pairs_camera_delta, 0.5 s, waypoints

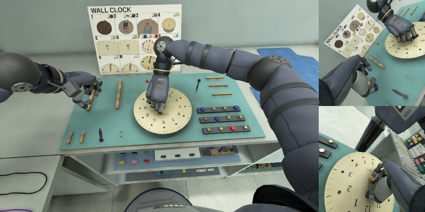R 11 5 580, 0 60 80, -20 78 -59, 14, tips 17 26 106, 18 67 108, 7 44 74, -10 40 66, -22 39 59. L -220 -20 485, 0 60 80, -36 75 -56, 11, tips 17 -29 107, 18 -65 108, 7 -44 74, -10 -41 66, -21 -39 60. Camera 516, 0 -60 -80

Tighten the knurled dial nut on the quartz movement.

R: position x=-1 y=+0 z=+0 rotation rx=+0.0 ry=+4.8 rz=+6.4 grip=-14 thumb thumb_x=+1 thumb_y=+8 thumb_z=-3 index index_x=+1 index_y=-10 index_z=-4 middle middle_x=+0 middle_y=+0 middle_z=-3 ring ring_x=+0 ring_y=+0 ring_z=-3 little little_x=+1 little_y=+0 little_z=-2 | L: position x=+0 y=+0 z=+0 grip=+1 thumb thumb_x=+1 thumb_y=+0 thumb_z=+0 index index_x=+0 index_y=+0 index_z=+0 middle middle_x=+0 middle_y=+0 middle_z=+0 ring ring_x=+0 ring_y=+0 ring_z=+0 little little_x=+0 little_y=+0 little_z=+0
